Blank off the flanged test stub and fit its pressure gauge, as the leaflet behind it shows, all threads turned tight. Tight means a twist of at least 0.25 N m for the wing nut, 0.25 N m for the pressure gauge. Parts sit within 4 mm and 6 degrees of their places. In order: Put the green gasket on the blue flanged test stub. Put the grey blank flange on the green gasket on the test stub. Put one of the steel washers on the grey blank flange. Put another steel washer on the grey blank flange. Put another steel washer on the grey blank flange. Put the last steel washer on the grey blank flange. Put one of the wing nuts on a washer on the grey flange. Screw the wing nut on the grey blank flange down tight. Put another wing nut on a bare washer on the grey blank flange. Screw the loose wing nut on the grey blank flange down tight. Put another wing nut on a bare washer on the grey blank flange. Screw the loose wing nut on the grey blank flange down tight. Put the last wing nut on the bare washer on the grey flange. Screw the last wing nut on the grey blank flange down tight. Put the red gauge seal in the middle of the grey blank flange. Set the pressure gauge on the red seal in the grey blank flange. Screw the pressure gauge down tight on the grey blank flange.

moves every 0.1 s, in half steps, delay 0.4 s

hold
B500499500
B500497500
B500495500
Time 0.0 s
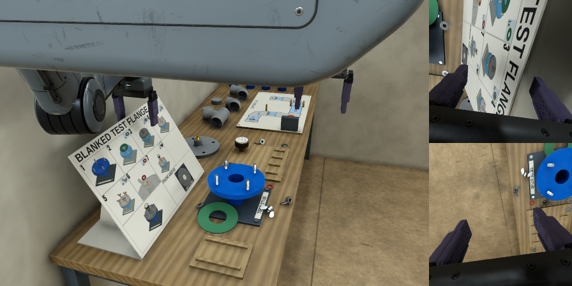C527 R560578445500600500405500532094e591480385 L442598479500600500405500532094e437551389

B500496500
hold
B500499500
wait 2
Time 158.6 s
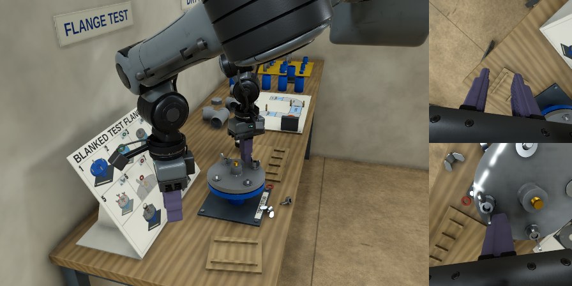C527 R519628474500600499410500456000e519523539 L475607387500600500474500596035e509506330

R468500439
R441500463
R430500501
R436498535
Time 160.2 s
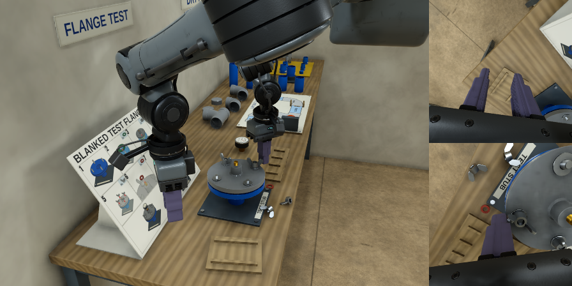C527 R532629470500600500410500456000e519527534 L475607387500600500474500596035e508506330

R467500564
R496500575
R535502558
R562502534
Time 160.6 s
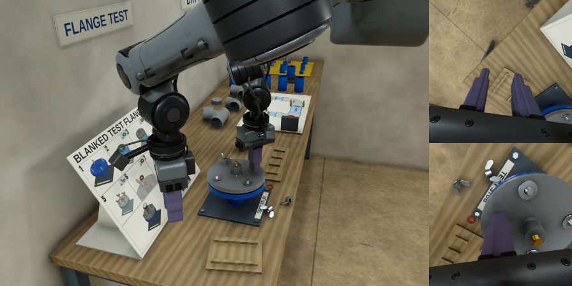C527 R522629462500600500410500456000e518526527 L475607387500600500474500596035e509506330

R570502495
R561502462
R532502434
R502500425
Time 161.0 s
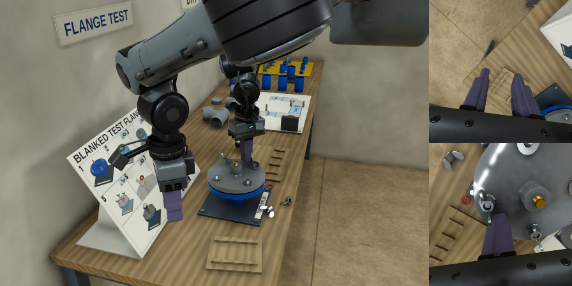C527 R520629475500600500410500456000e520523539 L475607387500600500474500596035e509506330

R465500442
R438500468
R430500505
R439498538
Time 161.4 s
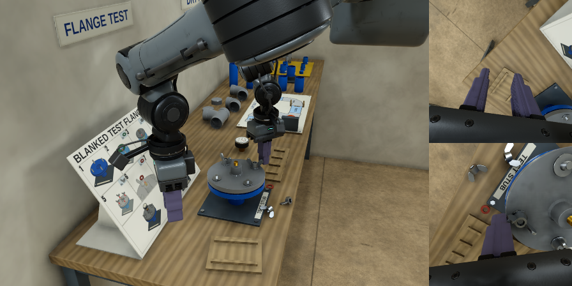C527 R532630469500600500410500456000e520527534 L475607387500600500474500596035e508506330

R468500566
R498500575
R537500557
R564502531
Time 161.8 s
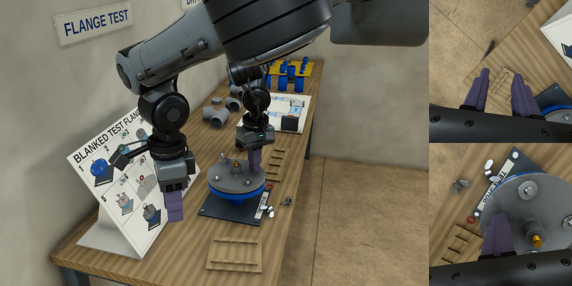C527 R522630462500600500410500456000e518526527 L475607387500600500474500596035e509506330

R570502493
R562502464
R537500466
R518500483
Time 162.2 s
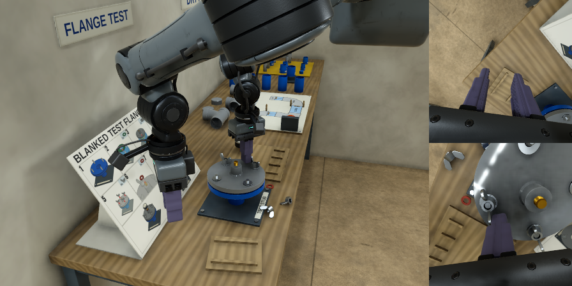C527 R521629475500600500410500456000e520524540 L475607387500600500474500596035e509506330

hold
R500500500
R499498498
R502490499
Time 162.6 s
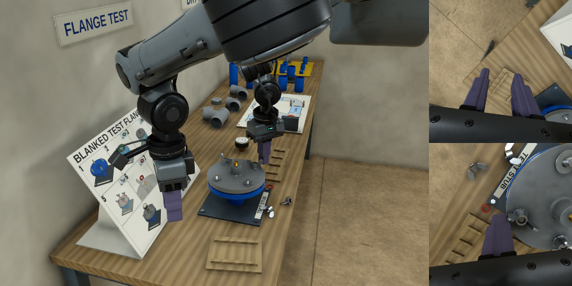C527 R532630472500600500410500456000e520527537 L475607387500600500474500596035e508506330

R501480502500496500500
R496474499500484500500
R492474496500468500518
R485482494500450500500
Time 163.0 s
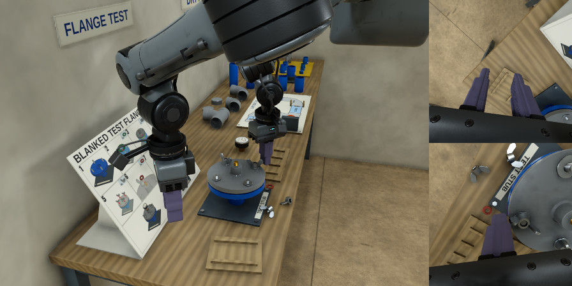C527 R533630471500600500410500456000e520527536 L475607387500600500474500596035e509506330

R483494493500438500500
R481498494500434500500
R481500494500432500500
R481500494500434500500
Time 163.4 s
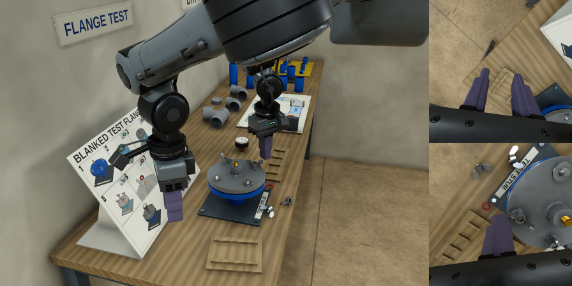C527 R532625471500600500417500445000e519523536 L475607387500600500474500596035e509506330

R484502495500442500500
R487512498500458500500
R493520498500476500500
R497518499500490500500
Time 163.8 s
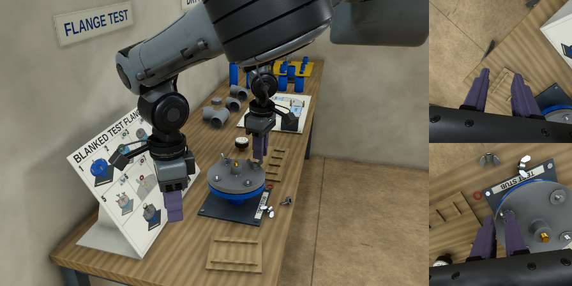C527 R529624470500600500447500415018e516517533 L475607387500600500474500596035e509506330

R499514498500498500482
R500508500
hold
hold
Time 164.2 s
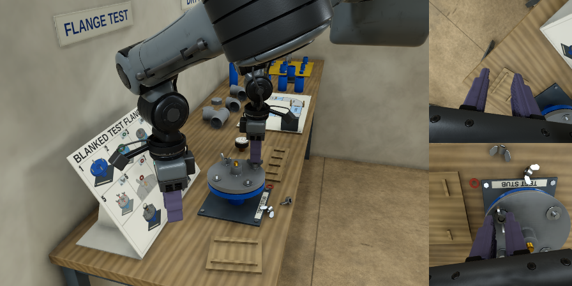C527 R525626469500600500484500401018e515516530 L475607387500600500474500596035e509506330

hold
hold
R500500500500504500500
R500500500500530500500
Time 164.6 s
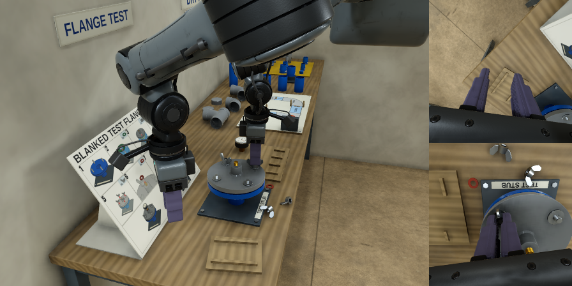C527 R525628469500600500485500401003e516517529 L475607387500600500474500596035e509506330

R500500500500560500500
R500500500500576500500
R501500502500574500500
R501500502500546500500
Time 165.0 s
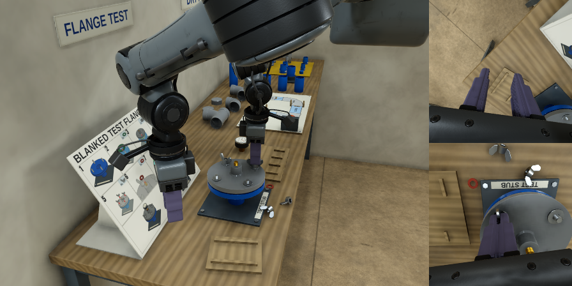C527 R525628469500600500481500402003e516517529 L475607387500600500474500596035e509506330

R501500502500518500500
hold
hold
R501500502502506499514
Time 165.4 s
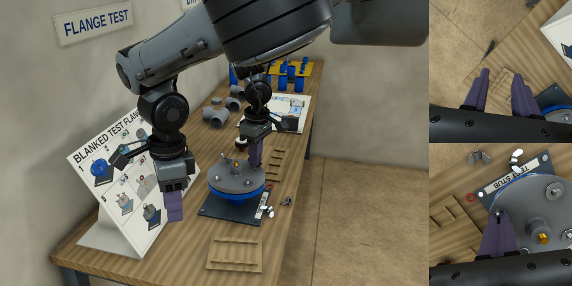C527 R525628469500600500440500420003e517522532 L475607387500600500474500596035e509506330

hold
R501500502500504500500
hold
hold
hold
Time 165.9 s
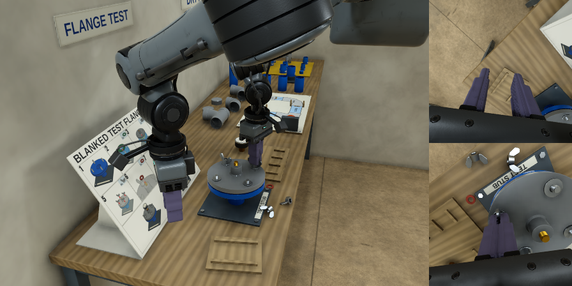C527 R525628469500600500435500424003e518522533 L475607387500600500474500596035e509506330

R500494500 L506504506503504501495
R500486500 L519510519506510504500
R502478512500510500500 L540522535509520507500
R505468534500524500500 L563534554513532513500
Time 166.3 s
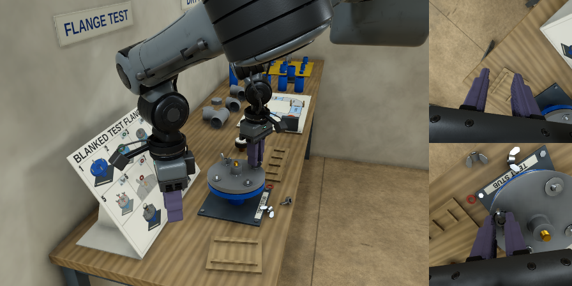C527 R525628469500600500434500425017e518522533 L475607387500600500474500596035e509506330

R509466564500544500500 L577544571517542519500
R514472595500566500500 L584546579519546523500
R517478617499582498500 L589548581517548526500
R518482625499588498500 L590548583515548526500e495538510
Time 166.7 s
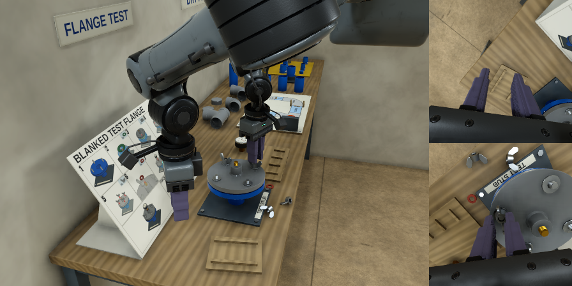C527 R525626469500600500433499426017e518521534 L478609390498600503479497598035e510507330

R517484623500586500500 L584546579514544527500e489550518
R515486611502580499500 L575540569512538528500
R517488604502576499500 L573538564511536526500e505582526
R516488600500572500500 L570538563509536526500e519602531
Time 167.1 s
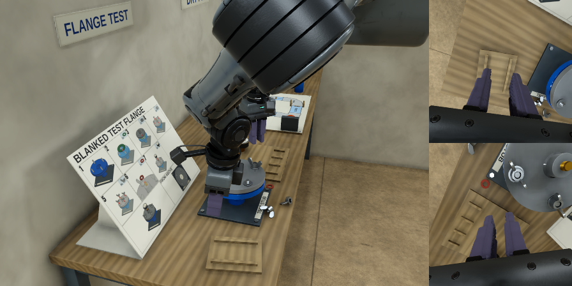C527 R527619485500600500409499458017e525517555 L495618405486598517512485598030e512512329

R514486603500572500500 L570540563508534529500e524614545
R514486609500576500500 L573540564507534532500
R516486619500584500500 L574540568505534534500
R518484627500588500500 L568536561504530530500
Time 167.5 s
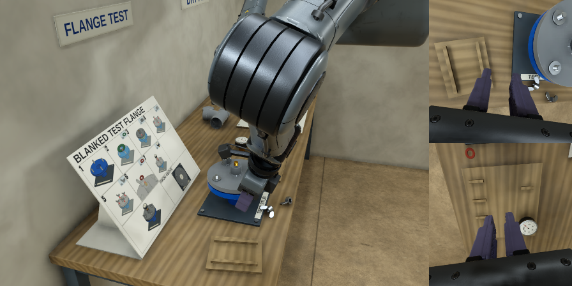C527 R531615514500600500404500527017e543513579 L515629423474591533548482586030e511526334

R519482629500590500500 L550526546504522524500
R517484623500588500500 L526514525503512514500
R515486617502584499500 L510506509500504506500
R513488599502570499500
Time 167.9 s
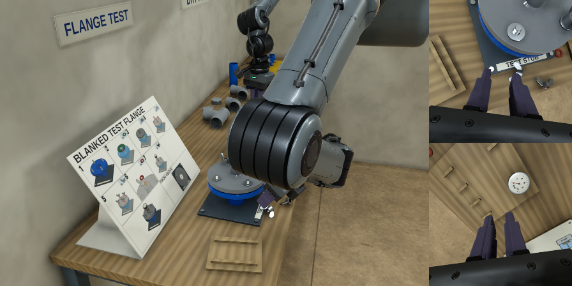C527 R535612538500600500436500577017e568508595 L531637437465582545572492569030e516551346

R509490569500550500500
R505494539500528500500
hold
R499500503500502500500
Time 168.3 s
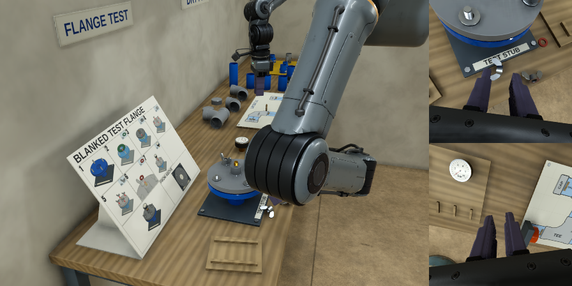C527 R539609566500600500498500600017e594505601 L538641444461577550579500561030e522561354

hold
hold
L497506503496500495500
L494514508490498491500
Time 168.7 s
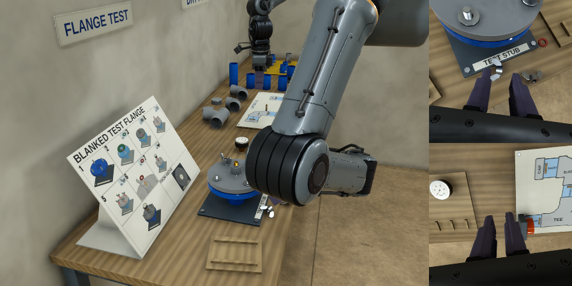C527 R540607576500600500522500597017e600504601 L538641444461577550579500561030e522561354

L489526517486498490500
L486536522484498491500
L482538521487498492500
L483536519492500494500e482502521
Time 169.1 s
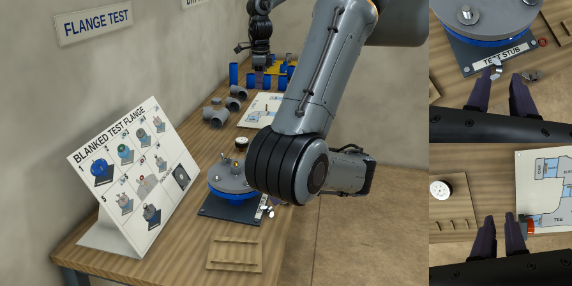C527 R540607576500600500523500597017e600504601 L538642444462578549579500561030e521561354

L487530513497500497500
L494522508
L499512503
L500504500
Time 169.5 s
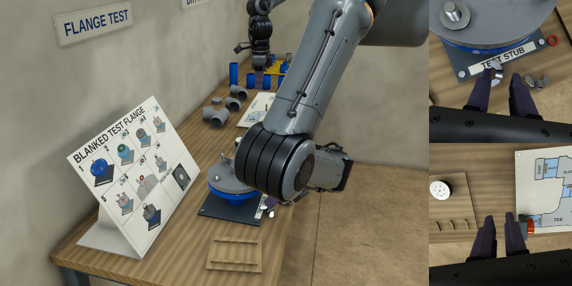C527 R540607576500600500523500597017e600504601 L535648448466585541578501563030e518562359

hold
L500500500500500500470
hold
hold
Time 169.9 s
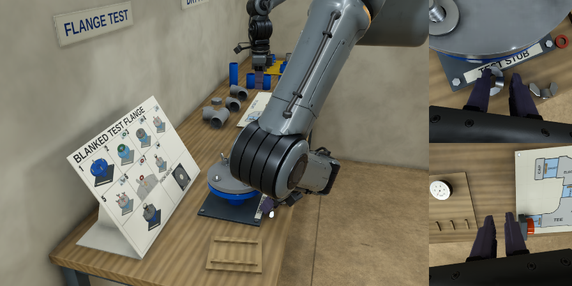C527 R540607576500600500523500597017e600504601 L533654450468586539578501563030e517563361

hold
hold
hold
hold
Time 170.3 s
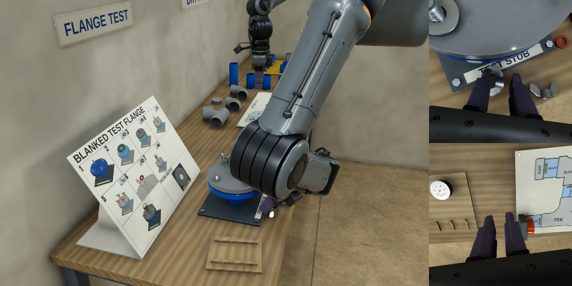C527 R540607576500600500523500597017e600504601 L533654450468586539578501563029e517563361

L502494499
L504484494
L512472485
L519464476
L521468476
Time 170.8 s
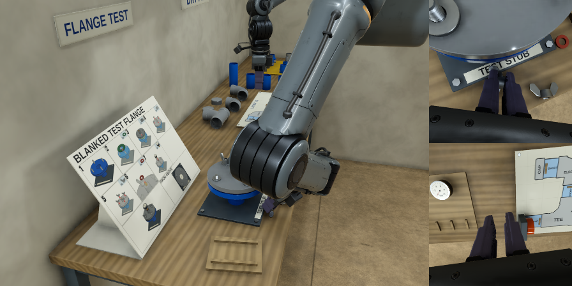C527 R540607576500600500523500597017e600504601 L533654450468586539578501563012e517563361

L516478480
R500500500 L509488489
hold
hold
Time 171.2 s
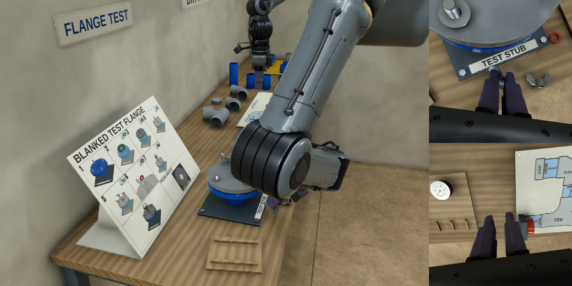C527 R540607576500600500523500597017e600504601 L536647446468587539578501563012e517561358

hold
L497500492495508498500
L495500485492518494500
L488502472486530490500
L488502464481538488500
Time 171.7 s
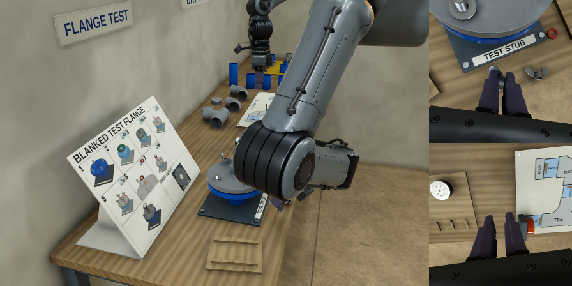C527 R540607576500600500523500597017e600504601 L537645444468586539578501563012e518561356

L488500458478544486500e452432476
L489500455480546484500e452440489
Re496494501 L488502458482540485500e465456495
L491500469485528488500
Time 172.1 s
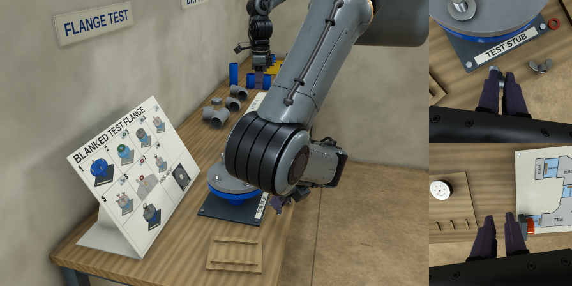C527 R540607576500600500523500597017e600504601 L537645442474589537583501555012e513554352

L497500484491514492500
L498500494497506497500
hold
L500500500
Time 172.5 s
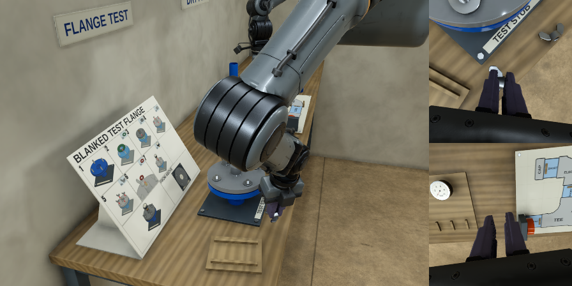C527 R540607576500600500523500597017e600503601 L534646432495596528597498523012e505542349

hold
hold
L500512500
L500524500
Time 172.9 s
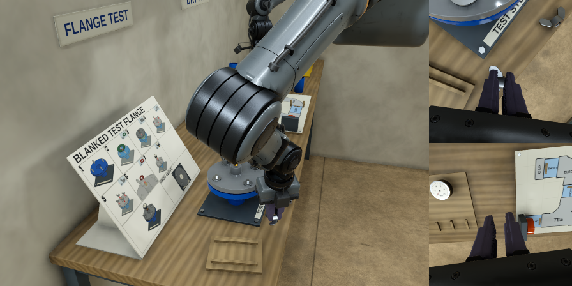C527 R540607576500600500523500597017e600503601 L533646430501597524599495516012e503541349

L501532502
L500536500
L500528500
L500516500
hold
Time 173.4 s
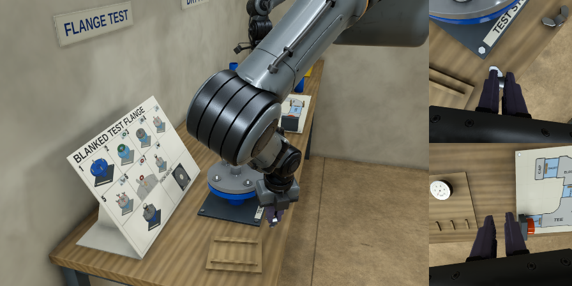C527 R540607576500600500523500597017e600503601 L533647430500597525599495516012e503542350

L502502499500500500514
hold
hold
hold
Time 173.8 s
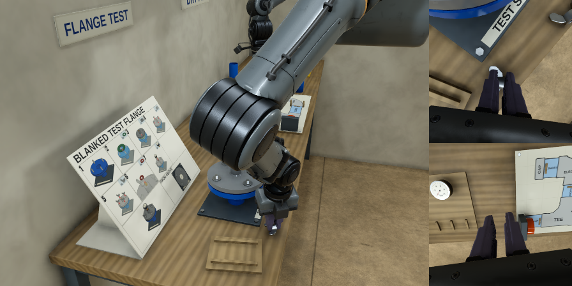C527 R540607576500600500523500597017e600503601 L533654430501597525599495516012e504545352

hold
hold
L500490500500498500500
L497480499499496498532
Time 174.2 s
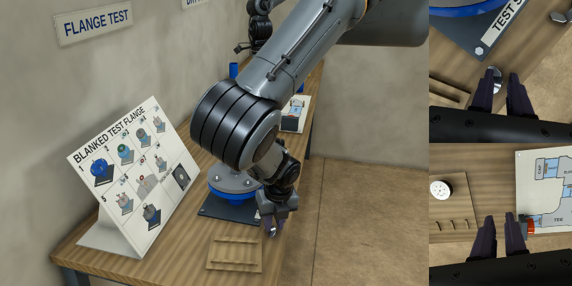C527 R540607576500600500523500597017e600503601 L533654430501597525599495516026e504545352

L495474498498482488500
L493472498497464478500
L490476497490444465500
L487486494485430457500
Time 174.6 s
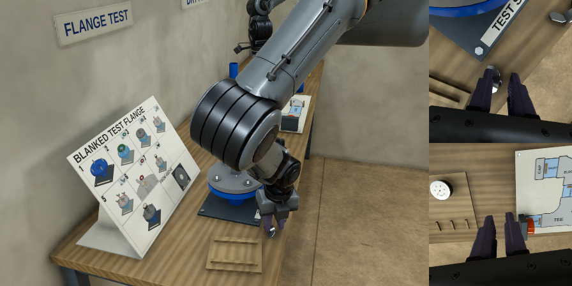C527 R540607576500600500523500597017e600503601 L533654430500597525599495516026e504545352

L485492494477422453500
L487492494473418452500e484500520
L485492494467418454500e483500523
L485492493463420454500e485504524
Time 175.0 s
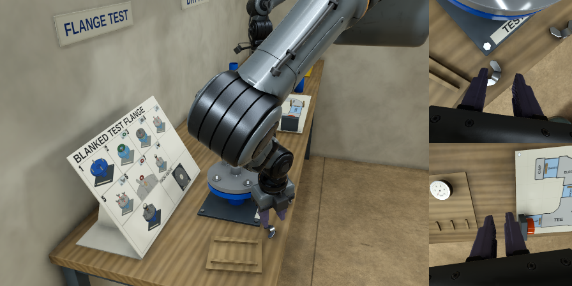C527 R540607576500600500523500597017e600503601 L532648430510597523589481542046e503542350

L485492494460426457500
L487494494460434463500
L490496497467450471500
L495496498476468481500
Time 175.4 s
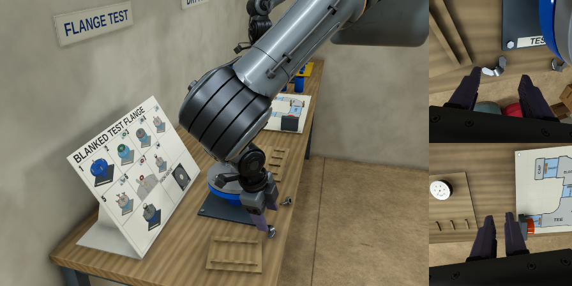C527 R540607576500600500523500597017e600503601 L529646428532593517539471587058e500541354

L498498501489484491500
L500500500
hold
hold
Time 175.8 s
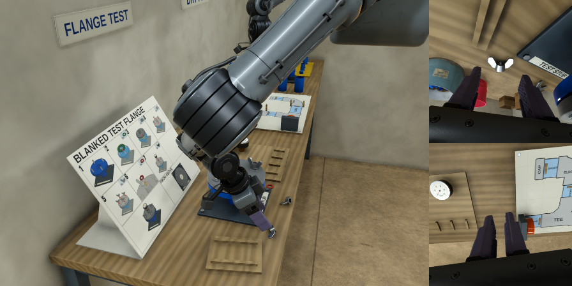C527 R540607576500600500523500597017e600503601 L526645427549586512490491599058e498543359

L505510502
L514522504
L523536505499502503500
L527542505
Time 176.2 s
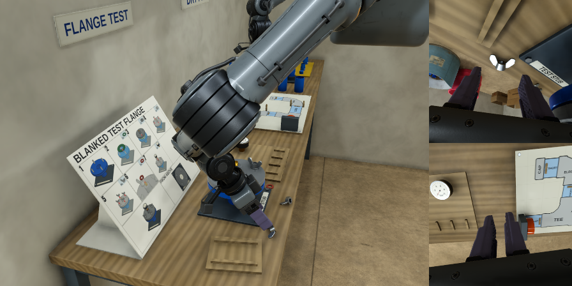C527 R540607576500600500523500597017e600503601 L526644427553584511480500598058e498544359

L525538504
L518528502
L507518502
L501508502
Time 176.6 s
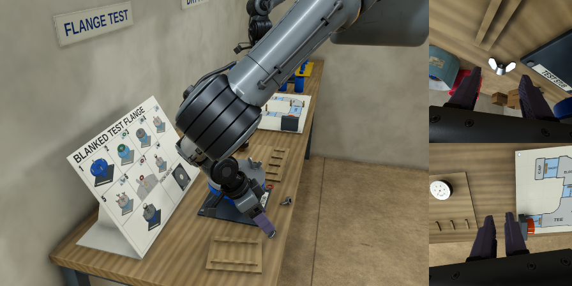C527 R540607576500600500523500597017e600503601 L529649427553584511480500598058e499547361

hold
hold
L502500499500500500460
L500500500500500500460
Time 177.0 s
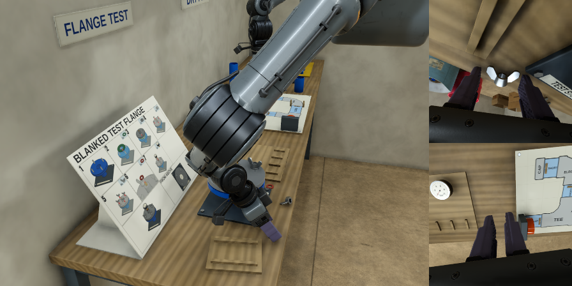C527 R540607576500600500523500597017e600503601 L533656428552585510481500598058e500551364

L500500500500500500460
L500500500500500500460
L500500500500500500490
L500500500500500500490
L500500500500500500490
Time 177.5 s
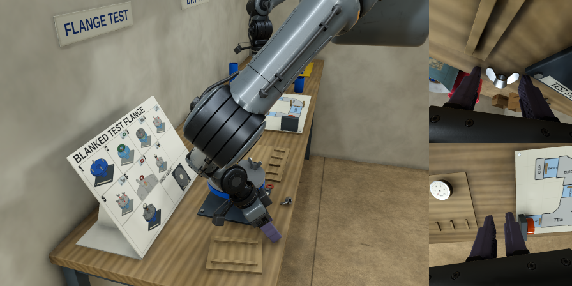C527 R540607576500600500523500597017e600503601 L533656428552585510481500598054e500551364

L500494500
L500486500
L500474500
L500464500
L498466501
L500474500
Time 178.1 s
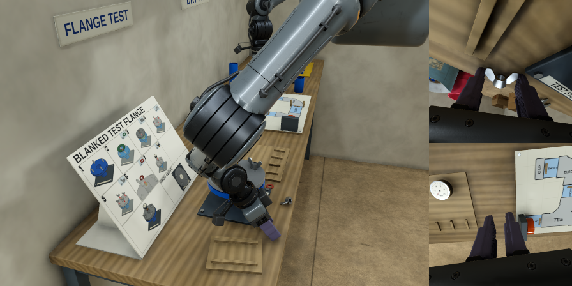C527 R540607576500600500523500597017e600503601 L533655428552585510481500598047e500551364

L502486499
hold
hold
L498490501511508501500
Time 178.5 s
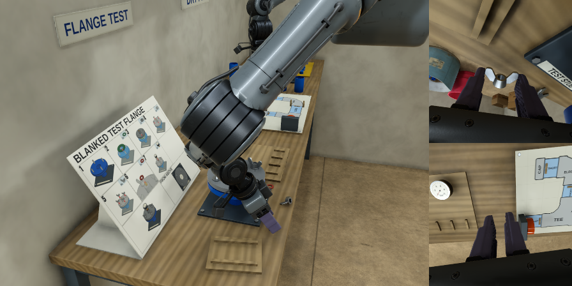C527 R540607576500600500523500597017e600503601 L532649428552585510480500598047e500548361

L497478503524516502500
L495462504540524505500
L494450506555534506500
L487440511565540511500
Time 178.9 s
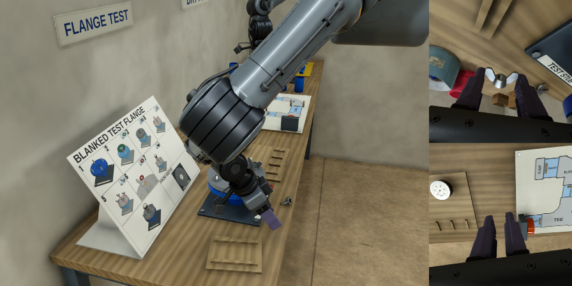C527 R540607576500600500523500597017e600503601 L533647428552585510481500598047e499547360

L481436517569542516500
L476440521571540522500
L471444525572538526500e513462464
L463450528572536530500
